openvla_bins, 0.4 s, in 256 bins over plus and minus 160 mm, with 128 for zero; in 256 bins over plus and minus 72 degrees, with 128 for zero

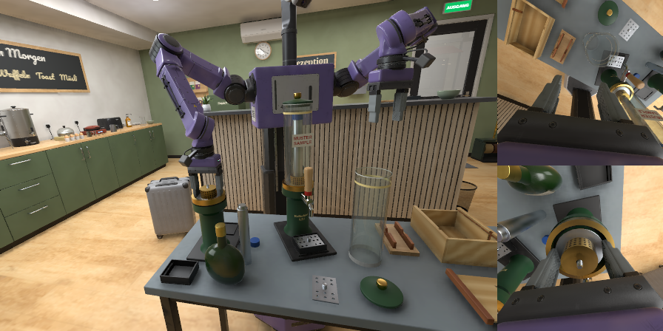R -130 87 724, 7 95 30, -98 0 21, 71. L 381 -134 623, 6 96 29, -99 9 -11, 60. Base. Camera 498, -7 -95 -29

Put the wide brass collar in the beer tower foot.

128 128 128 128 128 128 165 128 128 128 128 128 128 164 128 128 128
